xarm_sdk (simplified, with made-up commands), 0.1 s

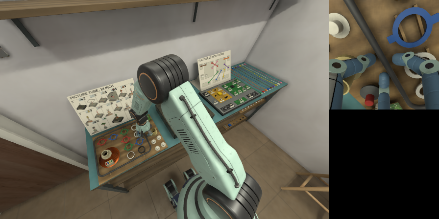R 429 130 23, 0 0 -100, 82 57 0, 30, tips 0 -23 146, 20 11 146, -20 11 146. Base. Camera 42 175 739, 56 -29 -77, -46 -89 0
arm.set_servo_cartesian([429.2, 129.5, 23.2, -180.0, -0.1, 125.0])
arm.set_gripper_position(177)
arm.move_thumb(0.0, -22.8, 146.4)
arm.move_index(19.8, 11.3, 146.4)
arm.move_middle(-19.8, 11.4, 146.4)
base.move(0.0, 0.0, 0.0)

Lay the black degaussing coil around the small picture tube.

arm.set_servo_cartesian([429.2, 129.5, 23.4, -180.0, -0.1, 125.0])
arm.set_gripper_position(127)
arm.move_thumb(0.0, -17.8, 146.4)
arm.move_index(15.8, 9.3, 146.4)
arm.move_middle(-15.8, 9.4, 146.4)
base.move(-0.1, 0.0, 0.0)
